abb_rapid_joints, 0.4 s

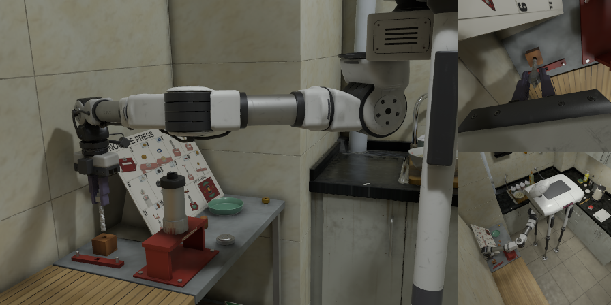R joints -42 93 96 67 85 85 71, 875 93 143, 1 0 -100, -99 11 -1, 21. Torso joints 656. Base. Camera 126 920 501, 41 -88 -23, -91 -42 -4
MoveAbsJ [-41.5,93.1,96.3,66.8,84.8,85.1,71.2], vmax, fine, tool0;
g_MoveTo 20.8;
Set_torso [655.6];
Set_base [0.0,0.0,0.0];

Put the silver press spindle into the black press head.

MoveAbsJ [-47.4,100.8,92.5,76.8,78.9,89.8,35.2], vmax, fine, tool0;
g_MoveTo 11.0;
